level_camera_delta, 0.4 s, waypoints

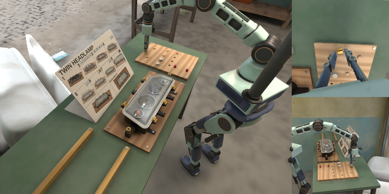R 48 717 1123, 1 100 1, 16 -1 99, 33. Base. Camera 765, 5 74 67, 100 -6 0

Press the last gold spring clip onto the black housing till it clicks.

R499517499
